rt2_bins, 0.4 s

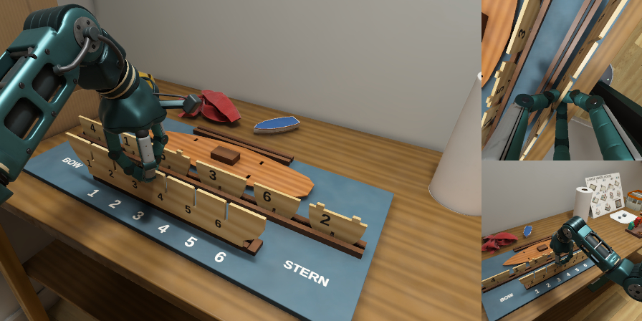R 296 264 111, 5 -6 -100, -75 -66 0, 1, tips 0 -12 152, 6 3 150, -6 3 152. Camera 290 -215 452, 28 78 -56, 95 -32 3

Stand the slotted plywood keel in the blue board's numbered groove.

0 142 140 124 127 127 128 217 128 128 128 128 128 128 128 128 128
